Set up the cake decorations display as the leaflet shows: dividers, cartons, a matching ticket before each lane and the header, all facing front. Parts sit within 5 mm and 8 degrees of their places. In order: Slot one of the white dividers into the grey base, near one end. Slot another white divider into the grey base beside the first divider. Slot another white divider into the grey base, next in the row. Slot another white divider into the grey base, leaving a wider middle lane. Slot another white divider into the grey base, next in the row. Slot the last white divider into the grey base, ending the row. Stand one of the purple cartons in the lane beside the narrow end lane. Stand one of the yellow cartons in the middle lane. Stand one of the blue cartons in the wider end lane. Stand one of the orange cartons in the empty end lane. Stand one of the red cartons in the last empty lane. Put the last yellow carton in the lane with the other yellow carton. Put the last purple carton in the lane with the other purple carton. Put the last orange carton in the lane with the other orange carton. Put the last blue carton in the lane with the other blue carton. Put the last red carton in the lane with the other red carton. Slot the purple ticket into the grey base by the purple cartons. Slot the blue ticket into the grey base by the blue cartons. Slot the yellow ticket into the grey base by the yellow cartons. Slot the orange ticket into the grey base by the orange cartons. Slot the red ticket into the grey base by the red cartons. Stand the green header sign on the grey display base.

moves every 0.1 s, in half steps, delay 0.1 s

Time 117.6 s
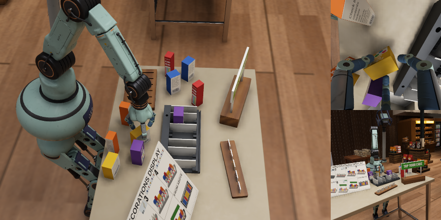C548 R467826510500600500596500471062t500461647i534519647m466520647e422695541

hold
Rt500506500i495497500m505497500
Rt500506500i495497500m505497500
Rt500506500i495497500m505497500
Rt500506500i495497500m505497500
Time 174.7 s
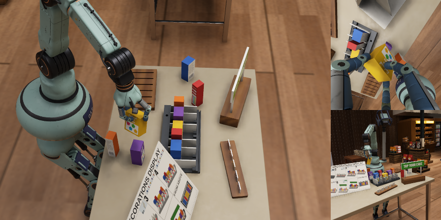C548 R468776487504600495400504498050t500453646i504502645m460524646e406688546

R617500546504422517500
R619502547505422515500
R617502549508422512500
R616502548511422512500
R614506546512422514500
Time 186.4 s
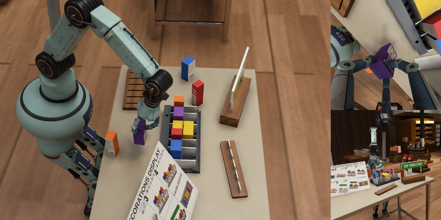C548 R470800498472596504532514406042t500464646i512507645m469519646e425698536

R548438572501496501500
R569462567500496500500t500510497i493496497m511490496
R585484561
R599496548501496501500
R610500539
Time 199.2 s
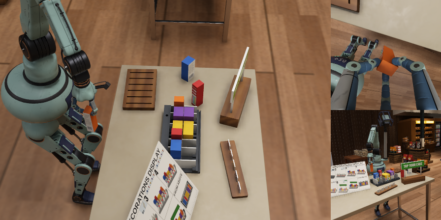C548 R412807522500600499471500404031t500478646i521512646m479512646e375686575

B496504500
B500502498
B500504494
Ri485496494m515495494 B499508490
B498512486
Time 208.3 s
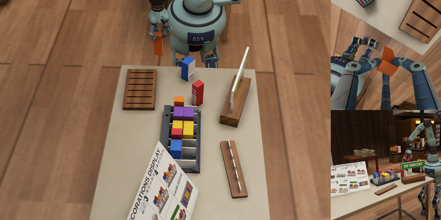C548 R482807640500600500400500509032t500478646i521513646m479513646e524686687

B510536482
B510535482
B510534483
Rm516496494 B509533483
B509532484
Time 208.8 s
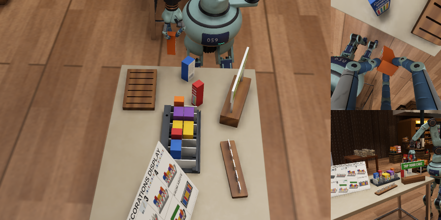C548 R499807640500600500401500516032t500478646i521513646m479513646e546686684

B509531484
B508529485
B508528486
B508527487
Rt500503499 B507526487
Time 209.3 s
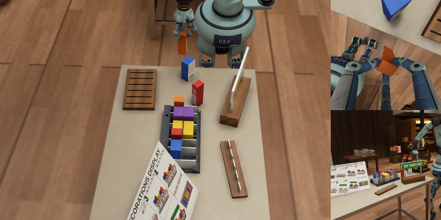C548 R512807640500600500402500522032t500478646i521513646m479513647e562686681

B507525487
B506523488
B506521489
B505520490
B505519491
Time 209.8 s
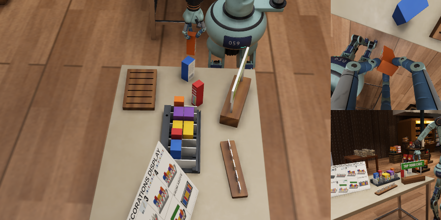C548 R522807640500600500404500526032t500478646i521513646m479513647e573686678

B505517492
B504515492
B504514493
B503512494
B503510495
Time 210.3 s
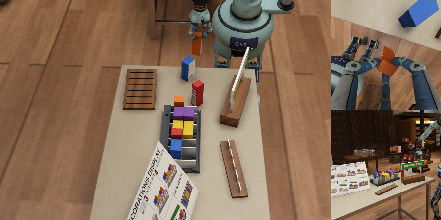C548 R528807639500600500404500529032t500478646i521513646m479513647e580686676

B502508496
B502506497
B501505497
B501503498
hold
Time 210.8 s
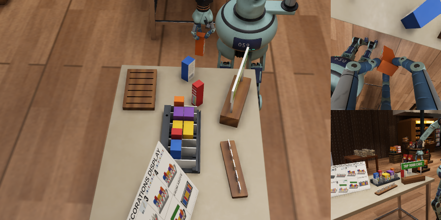C548 R531807638500600500405500530032t500478646i521513646m479513647e584686675

hold
hold
B500501498
B501503495
B501506492
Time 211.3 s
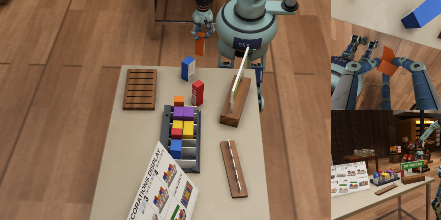C548 R531807639500600500405500531032t500478646i521513646m479513647e584686675

B502508488
B503510484
B503513480
B503515476
B504517473
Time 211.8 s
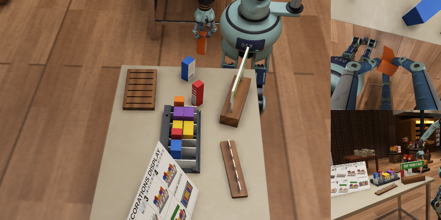C548 R534807641500600500407500537032t500478646i521513646m479513647e589686673

B505519470
B506521467
B506523463
B507525460
B507527457
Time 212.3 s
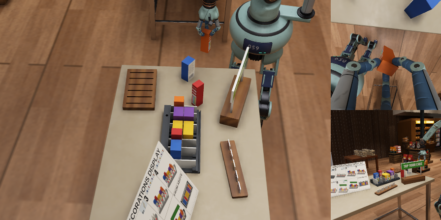C548 R539807645500600500412500548032t500478646i521513646m479513647e597686671

B508529455
B508530452
B509532449
B509533447
B510534446
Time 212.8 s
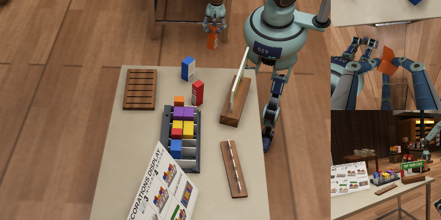C548 R548807650500600500424500564032t500478646i521513646m479513647e611686663

B510536443
B510536442
B511537441
B511538440
B511539439
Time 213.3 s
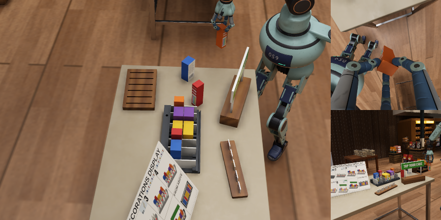C548 R559807654500600500438500579032t500478646i521513646m479513647e622686655

B511539439
B511538438
B511539437
B511539438
B511539438
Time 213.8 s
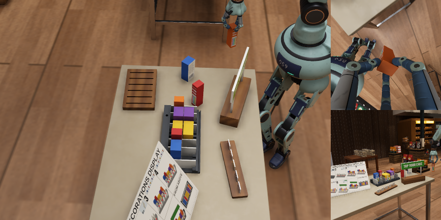C548 R573807654499600500461500592032t500478646i521513646m479513647e635686638

B511538438
B511538439
B511537441
B511537442
B510536443
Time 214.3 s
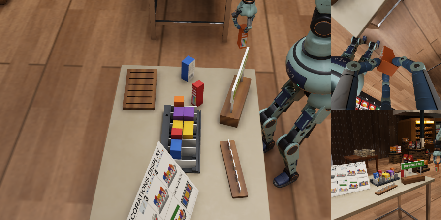C548 R585807652499600500483500599032t500478646i521513646m479513647e642686621

B510535445
B510534446
B509532448
B508531450
B508530453
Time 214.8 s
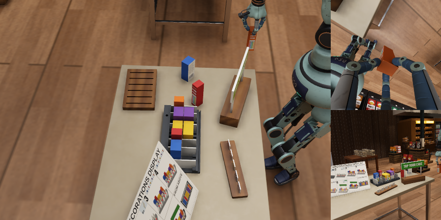C548 R595807648500600500503500600032t500478646i521513646m479513647e644686606

B507527457
B507526459
B507524461
B506522465
B505520468
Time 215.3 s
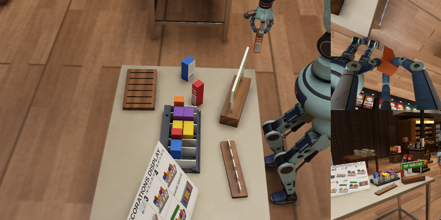C548 R601807643500600500517500598032t500478646i521513646m479513647e644686596

B504518472
B504516475
B503514478
Rm516496493 B503511482
B502509486
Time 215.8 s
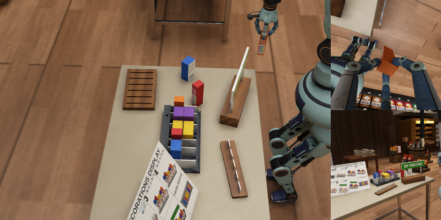C548 R606807640500600500528500596032t500478646i521513646m479513647e643686588

B502506490
B501504494
B501502497
B504505499
B510512500
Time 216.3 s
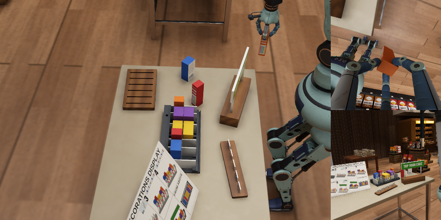C548 R606807639500600500530500595032t500478646i521513646m479512646e642686585

B518520500
B523526500
B523526500
B519522500
B513515500
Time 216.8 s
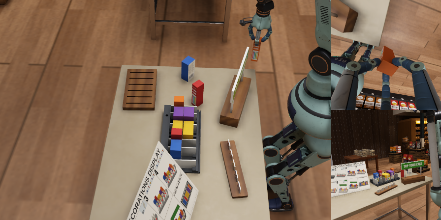C548 R594807626500600501530499595032t500478646i521513646m479512646e631686574

hold
hold
hold
hold
hold
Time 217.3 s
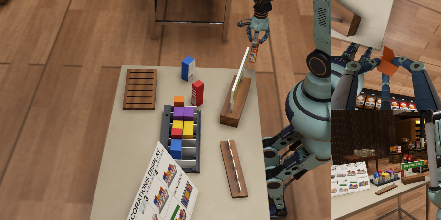C548 R593807626500600500530500595032t500478646i521513646m479512646e630686573

hold
Ri484496494
hold
hold
R487486494500494500500
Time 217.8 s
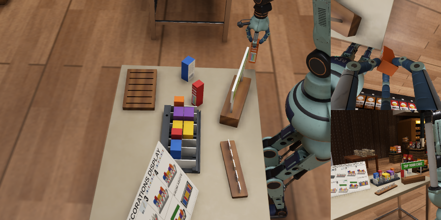C548 R593807625500600500530500595032t500478646i521513646m479513646e629686572

R471470487500484500500
R452446479500472500500
R433428470500464500500
R422416465499458499500
R417414463497454500500m516496494
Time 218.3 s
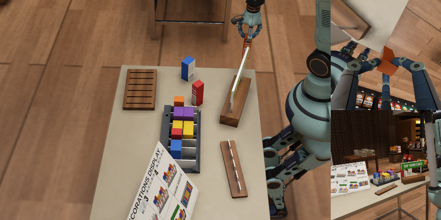C548 R578792619500600501503499600032t500478646i521513646m479512646e632685567

R418422456497454500500
R421438448497456500500
R421460429499454501500
R423482415499456501500
R430494405497456500500
